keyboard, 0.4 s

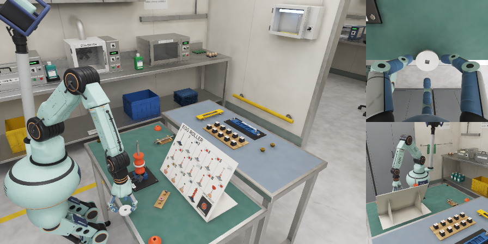R -256 866 784, 0 100 -1, 7 -1 -100, 66, tips 0 -41 146, 35 20 146, -36 21 146. Base. Camera 902, 1 48 88, 100 -1 0

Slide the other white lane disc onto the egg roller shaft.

> f21 thumb 0 0 -1 index 1 0 0 middle -1 0 0
